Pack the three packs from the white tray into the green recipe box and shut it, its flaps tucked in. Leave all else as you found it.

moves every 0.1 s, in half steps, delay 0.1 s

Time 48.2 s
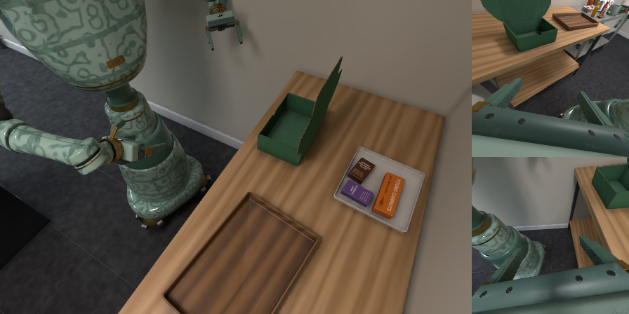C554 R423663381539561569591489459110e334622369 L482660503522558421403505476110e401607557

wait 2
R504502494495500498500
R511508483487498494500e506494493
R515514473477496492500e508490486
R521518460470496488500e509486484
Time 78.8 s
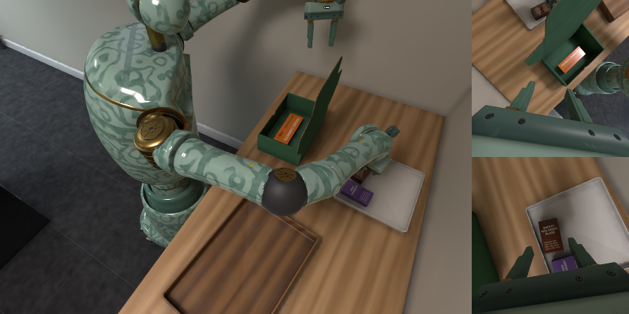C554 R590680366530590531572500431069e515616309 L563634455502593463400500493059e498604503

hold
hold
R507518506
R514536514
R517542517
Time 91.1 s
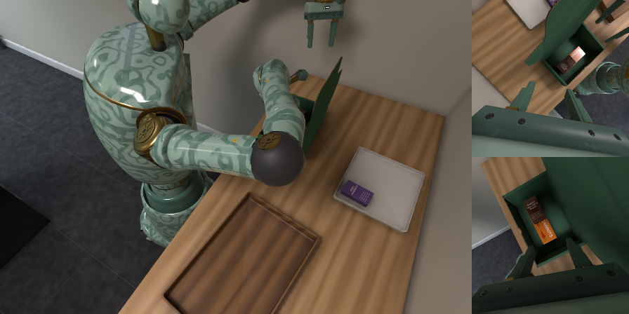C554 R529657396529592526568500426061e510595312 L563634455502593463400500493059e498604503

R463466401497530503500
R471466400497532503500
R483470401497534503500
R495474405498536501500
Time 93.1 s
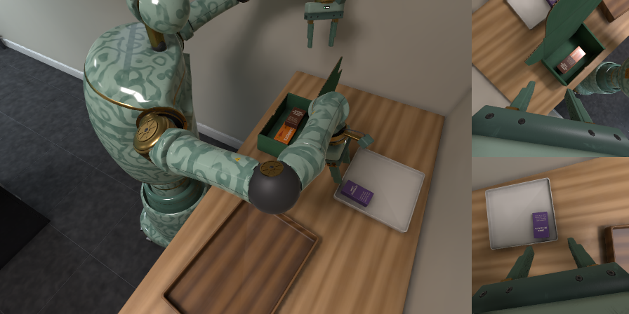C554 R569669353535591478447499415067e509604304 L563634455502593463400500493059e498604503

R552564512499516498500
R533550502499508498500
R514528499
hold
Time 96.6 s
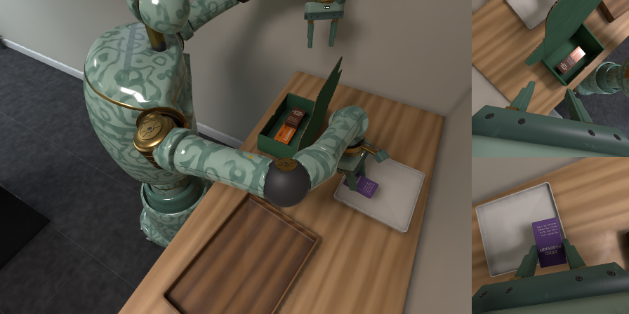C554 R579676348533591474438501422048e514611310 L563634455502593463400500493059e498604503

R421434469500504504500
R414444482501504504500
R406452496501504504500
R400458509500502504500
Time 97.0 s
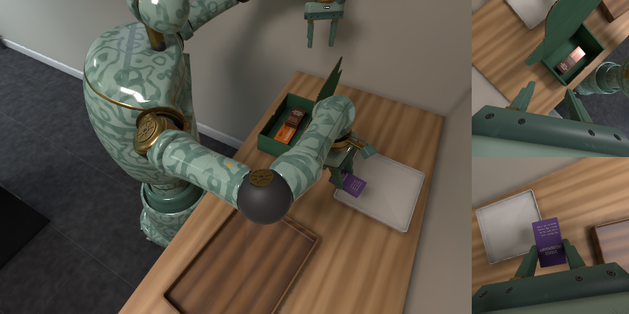C554 R562662343531592475436501423048e503602298 L563634455502593463400500493059e498604503

R400464520500500504500
R399470527
R399476533501498504500
R401480539
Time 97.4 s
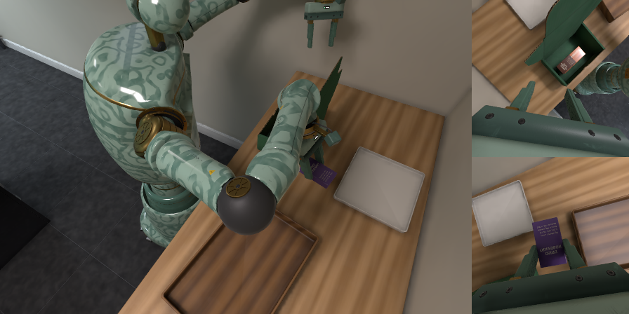C554 R538653347530592475436500423048e496597293 L563634455502593463400500493059e498604503

R404484546501498502500e507472523
R413490562499496503500e526466545
R426496574499494503500e543470567
R453508587501494502500e557478590
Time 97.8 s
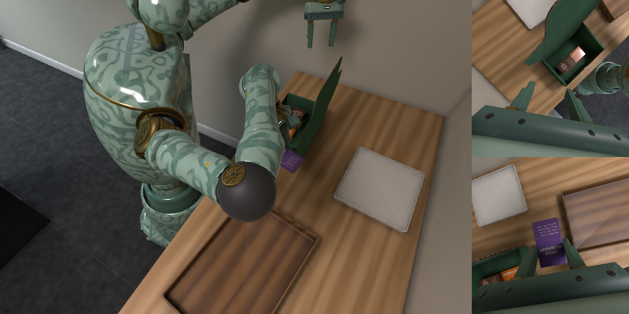C554 R521650357531592476438500422048e499592299 L563634455502593463400500493059e498604503

R480520598501494502500
R509528600500492500500
R529534596499492498500
R542536591501492497500
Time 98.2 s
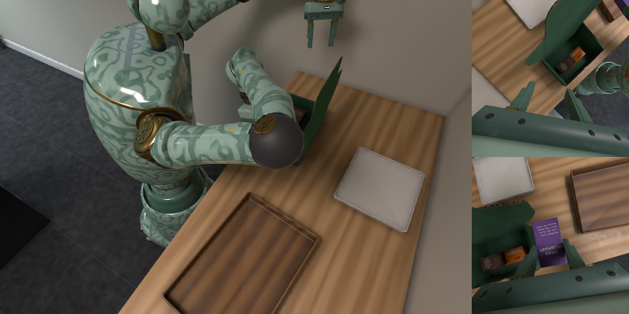C554 R516654377532592476441499419048e511589320 L563634455502593463400500493059e498604503

R549538586501492497500
R550542584501494497500
R548548580500494496500
R542556569500494496500
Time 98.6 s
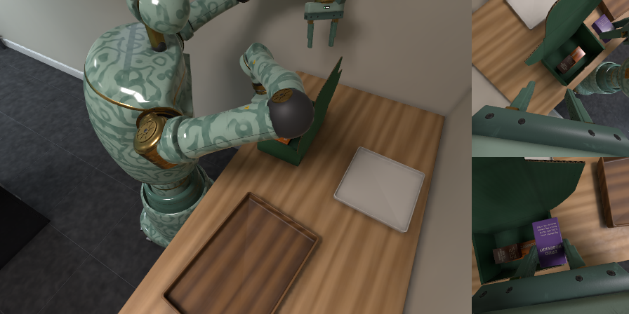C554 R526662396533591477445499416048e519594340 L563634455502593463400500493059e498604503

R532564554501494497500
R517570532
R504570511
R500560500
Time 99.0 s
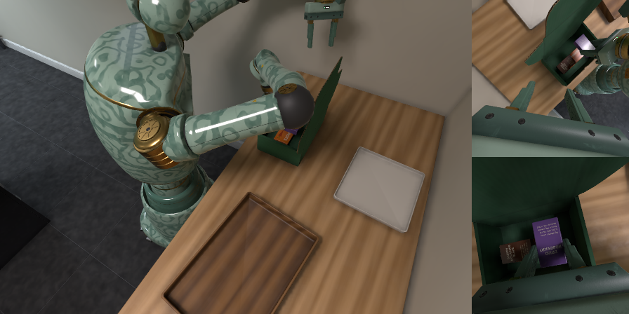C554 R534678408536591478448500415048e523606352 L563634455502593463400500493059e498604503

R498546501
R498534501
R498522501500500500513
R497512499
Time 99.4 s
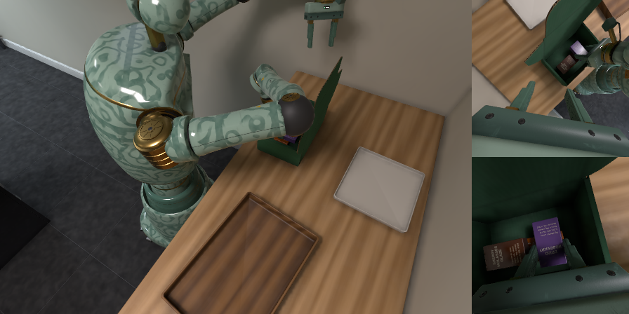C554 R534687408536591478448500414048e524610353 L563634455502593463400500493059e498604503

hold
hold
hold
hold
R500470500 L501500497502502499500
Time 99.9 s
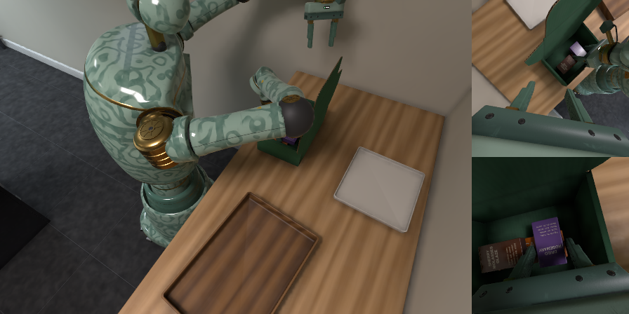C554 R534689408536591478448500414061e525611354 L563634455502593463400500493059e498604503

R499438498 L504500494506504498500
R497414493498494501500 L507498491507506497500
R496404484499486503500 L508500488509508496500
R493414471497478503500 L510502487511510496500
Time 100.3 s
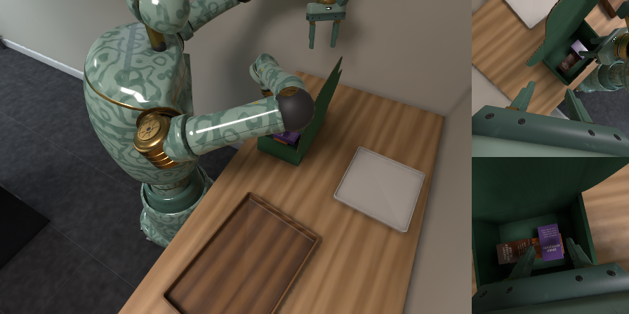C554 R533674407536591479451499413061e523604351 L564634454502594467400501497059e499603500

R491432461495468504500 L511500485513510495500
R491440456494464507500 L514500486512510493500
R493442454494464507500 L514500486512510493500
R493440454494464507500 L511498485512508493500
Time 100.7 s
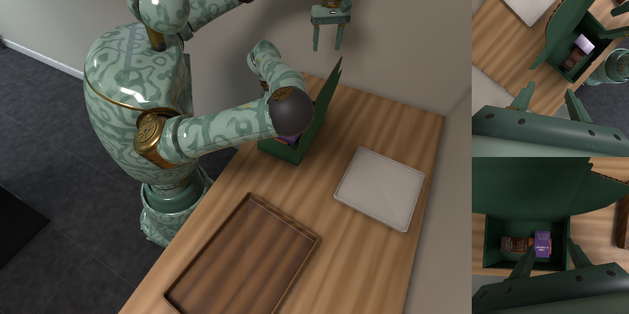C554 R532657397537592486477494403061e517591334 L568634450504597477400506506059e502600492

R491438456494464507497 L513496484514508492500
R493440460496464506500 L514498486514508492500
R498448462496464506500 L512498487514508492500
R500460468494464507500 L513498489514510492500
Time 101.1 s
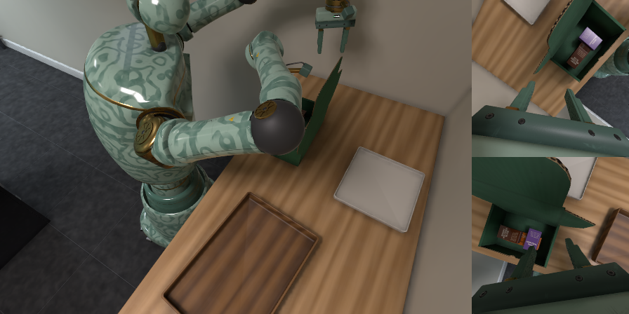C554 R530645387536593493506491401058e509586319 L571634447508599487401510513059e503597485

R501466470494464507500 L513498489514510492500
R502470471494464507500 L513500489512508491500
R502476473495464504500 L515504488512506491500
R505480474495464504500 L518510486510506494500
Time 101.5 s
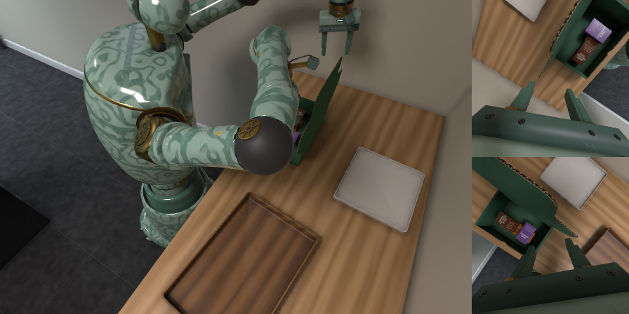C554 R531639382533594498530488406058e504585312 L574634445513599495403514520059e504597481

R507482474493464505500 L520516486507504495500
R509486475493464505500 L515518490
R511492474495464504500 L509512494502500499500
R514504475494472502500 L504506499
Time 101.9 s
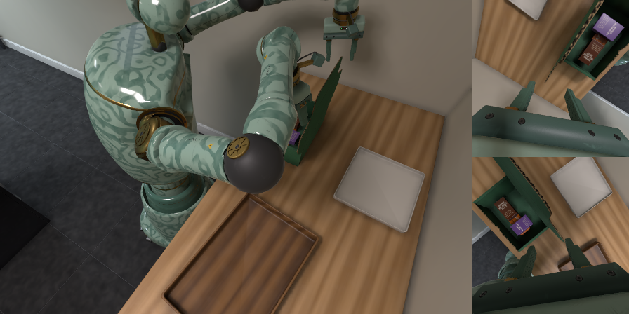C554 R533636376530595503556485418058e500586305 L577638443515599499404515523059e505598474

R517512476496482501500 L501502497
R510510487498490501500
hold
hold
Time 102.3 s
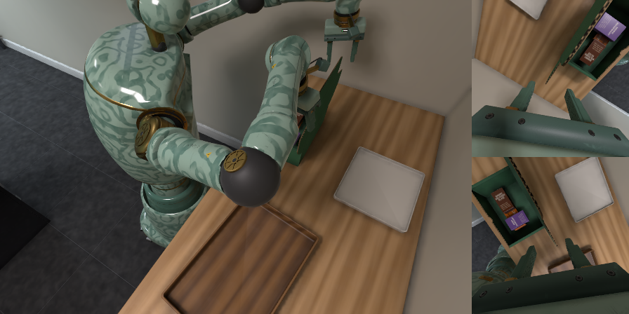C554 R535638372528596505566484427058e499589301 L578638442515599499404515523059e505599473

hold
R500498500
hold
L497498499
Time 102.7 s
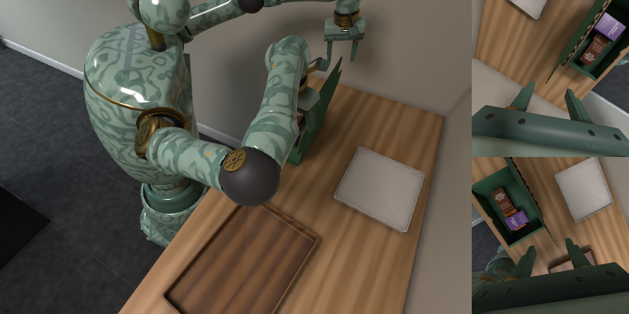C554 R536638372528596505566484426058e499589301 L578638442515599499404515523059e505599473

hold
L497498499
hold
hold
R497516499493502509500 L497518499
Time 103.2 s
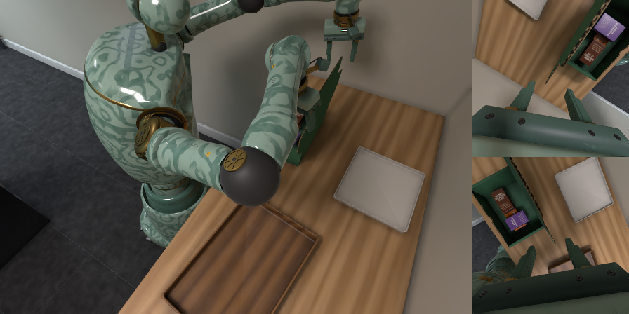C554 R536637372528596505566484426058e499589301 L578638442515599499404515523059e505599473

R497534497483504517500e519488531 L496538500497502499500
R497544499480506521500 L498548501
R498544501481506523500 L498548501500500500500
R497542499484504519500 L499540498504498500500
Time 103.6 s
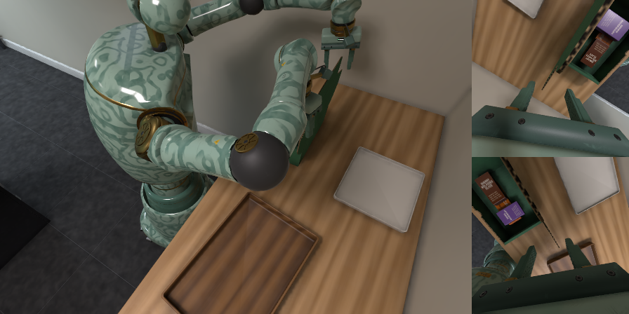C554 R535646372513599491565485426058e504588309 L577648442516599498404516524059e506604478

R497536499488502513460 L497532499508498499460
R494520502492500507460 L493518503506500498460
R488506507498502501460 L488506507502498499460
R481502512502512499482 L480500510498488501470
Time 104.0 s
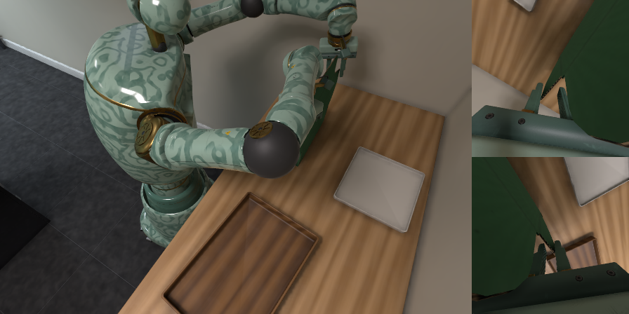C554 R534652373506599485566484426006e507589313 L576653442516599502404515523019e507605480

R480502514503522497500 L476502509496478501500
R479504517503530497500 L477504511496472501500
R479504519504534499500 L474504510497466503500
R483504517506536498500 L477502507495462504500
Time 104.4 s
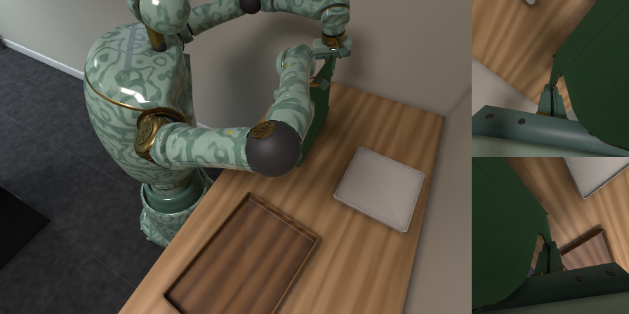C554 R530653376505599487549486414002e509590314 L571654444514599502401514503002e505605486

R487504516506536498500 L479502502495462504500
R491504516506536498500 L481502501496462506500
R491504516504536499500 L480502499496464506500
R493504516504536499500 L481502497497464503500
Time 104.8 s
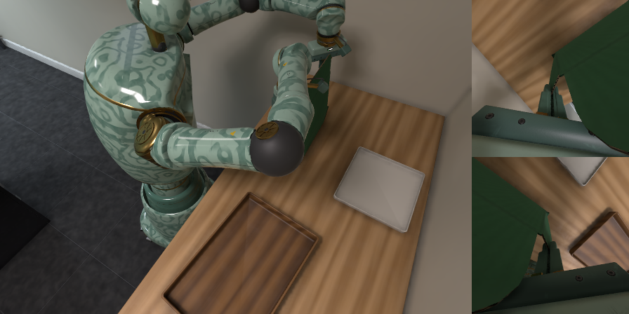C554 R528653380505599489523488403002e510591316 L567654444512599502404512475002e505606489

R494504517506536498500 L481502497496464506500
R496504517506536498500 L483502494496464506500
R498502518506536498500 L484500493496464506500
R500502517506536498500 L484500491496464506500
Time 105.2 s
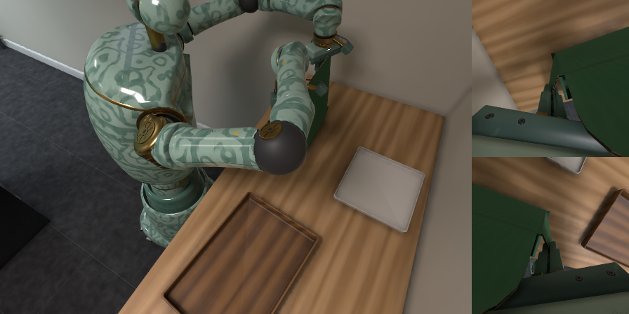C554 R528653383505600492498492400002e512593317 L564655443509600501412509453002e505607490

R500502517506536498500 L484500491496464506500e501512502
R500504517506534498500 L484502491495464504500
R500504517505534496500 L483502489494464502500
R501506519502534493500 L483504489492466501500
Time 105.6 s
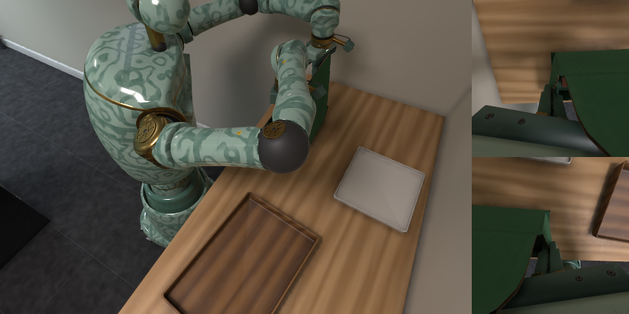C554 R528654387506600494468496405002e514594319 L560655441508600499431504427002e505609491

R499508520501534491500 L482506492488468498500
R497512520500532485500 L480510493487470494500
R494516522497528482500 L477514496483472489500
R488522520493520477500 L477520501481478484500
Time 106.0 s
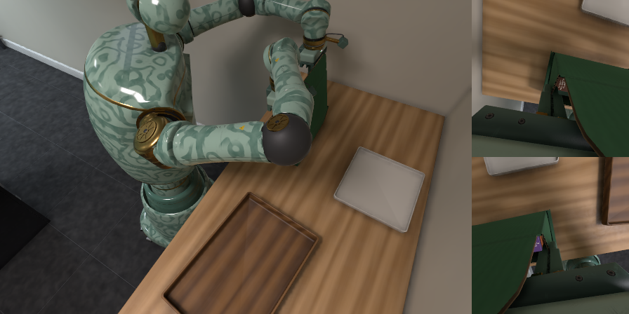C554 R528655391514599492448500415002e515594323 L557657439514599492449500414002e504613496

R484526519490514474500 L476524505479484480500
R481530518486508471500e507480566 L478526509480492478500
R480532514485502472500 L478528511482498475500
R480532510482494475500 L482530514485506474500
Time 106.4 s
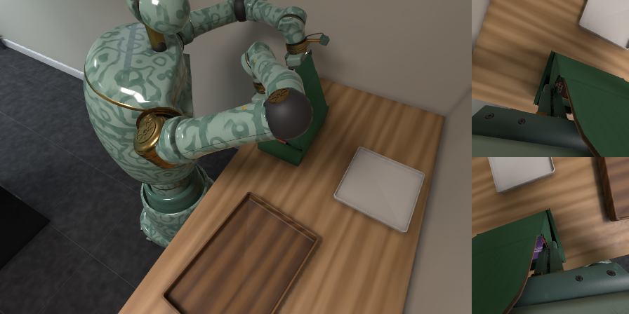C554 R524662395537590479441506420002e517589339 L552663441536591477457494410002e495628514

R481532505479490478500 L485528512490510474500
R486526501480490482500 L489524511493510477500
R489520500485490489500 L492516507498510484500
R493512498491494495500 L495508504501506491500
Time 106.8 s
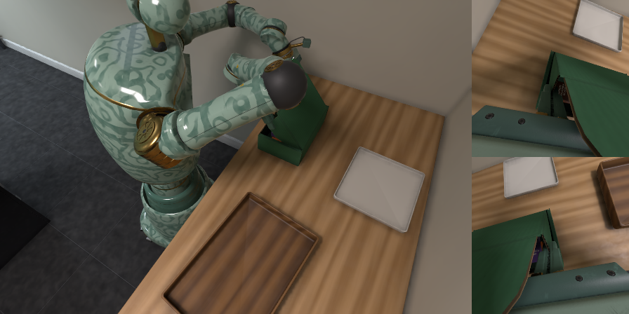C554 R521667396550581470446502416002e516588351 L550668443550581469451497413002e488635521

hold
hold
hold
R499502498501500502520
hold
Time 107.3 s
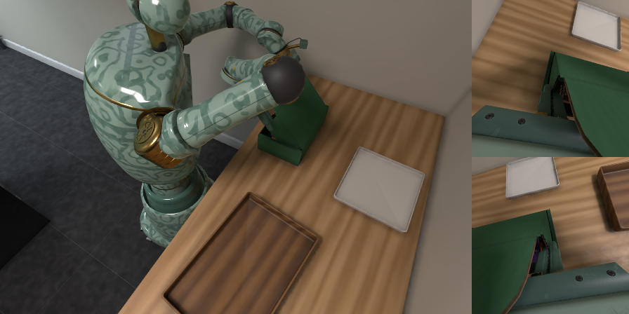C554 R521667395552579469448501415002e516587355 L550669444552580469449499414002e486637523

hold
hold
R491488504
R478470509500498500500
